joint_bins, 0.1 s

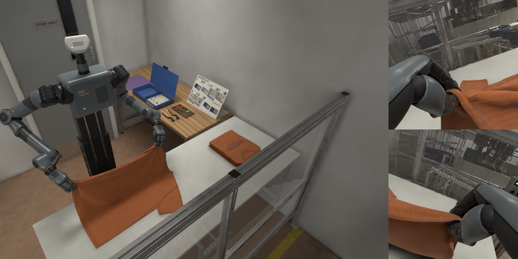R joints -45 51 -6 126 32 -9 27, 380 -320 1048, 31 35 -88, 94 -2 33, 0, tips 18 47 120, 24 58 125, 6 55 124, -13 51 121. L joints -41 15 1 132 52 -39 -15, 385 250 1047, 30 -43 -85, -94 1 -33, 0, tips 16 -44 121, 24 -56 126, 6 -53 125, -13 -48 121. Torso joints 910. Base. Camera 1533 -473 2195, -58 54 -60, 67 74 2

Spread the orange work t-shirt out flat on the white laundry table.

134 128 130 128 129 126 130 0 128 128 128 128 128 128 128 128 128 128 128 128 136 128 129 128 126 127 132 0 128 128 128 128 128 128 128 128 128 128 128 128 128 128 128 128
